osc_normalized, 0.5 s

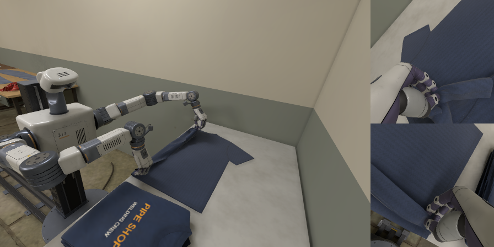R 493 97 47, -45 0 -89, 89 2 -45, 0, tips 19 44 122, 25 59 126, 4 58 125, -12 52 122, -28 54 109. L 563 588 101, -14 2 -99, -98 13 14, 0, tips 19 -48 121, 22 -63 126, 5 -55 125, -13 -53 122, -28 -54 109. Base. Camera 972 -380 615, -42 80 -42, 86 50 8

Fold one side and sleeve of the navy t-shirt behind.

[0.045, 0.003, -0.059, -0.007, 0.113, 0.001, 1.00, 0.000, 0.000, 0.000, 0.000, 0.000, 0.000, 0.000, 0.000, 0.000, 0.000, 0.000, 0.000, 0.000, 0.000, 0.000, 0.154, 0.003, -0.257, 0.007, 0.035, -0.187, 1.00, 0.000, 0.000, 0.000, 0.000, 0.000, 0.000, 0.000, 0.000, 0.000, 0.000, 0.000, 0.000, 0.000, 0.000, 0.000, 0.000, 0.000, 0.000]
